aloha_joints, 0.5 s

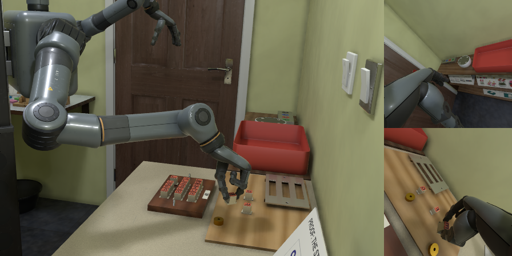R joints -32 47 20 114 29 -60 27, 373 -598 79, -7 -13 -99, 89 -46 -1, 5, tips 16 31 123, 25 61 124, 6 45 64, -13 42 57. L joints 66 59 -37 116 62 -98 60, 588 148 414, 0 0 -100, -100 0 0, 96, tips 17 13 122, 29 -106 123, 6 -107 125, -18 -107 121. Torso joints 670. Camera -250 -1318 506, 54 80 -26, 83 -55 5
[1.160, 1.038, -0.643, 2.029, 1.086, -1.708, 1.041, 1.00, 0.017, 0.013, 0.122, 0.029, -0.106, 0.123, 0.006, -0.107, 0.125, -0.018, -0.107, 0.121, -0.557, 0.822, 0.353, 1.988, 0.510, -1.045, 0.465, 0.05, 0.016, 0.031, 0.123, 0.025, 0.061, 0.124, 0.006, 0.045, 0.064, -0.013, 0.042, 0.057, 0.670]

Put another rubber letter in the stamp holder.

[1.159, 1.039, -0.643, 2.030, 1.086, -1.707, 1.041, 1.00, 0.017, 0.013, 0.122, 0.029, -0.106, 0.123, 0.006, -0.107, 0.125, -0.018, -0.107, 0.121, -0.515, 0.673, 0.088, 2.275, 0.072, -1.492, 0.966, 0.00, 0.019, 0.046, 0.119, 0.024, 0.047, 0.119, 0.006, 0.045, 0.064, -0.013, 0.041, 0.058, 0.670]
